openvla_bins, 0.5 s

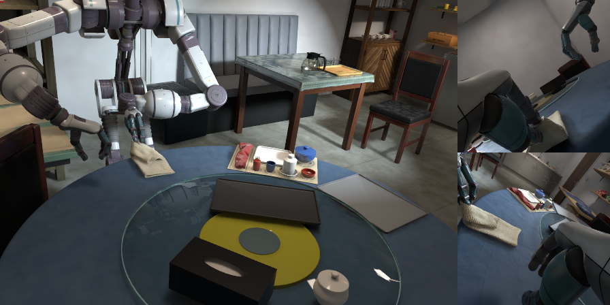R -482 6 1403, 4 88 47, 95 -18 25, 36, tips 21 30 153, 30 86 154, 6 86 154. L -396 -57 1713, 26 94 -23, -41 32 86, 0, tips 22 -46 154, 31 -65 156, 6 -62 154. Base. Camera 794, 9 -90 -43

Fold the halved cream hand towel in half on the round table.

128 128 128 128 128 128 77 128 128 128 128 128 128 128 128 128 122 136 136 124 128 126 0 128 128 128 128 128 128 128 128 128 128 128 128
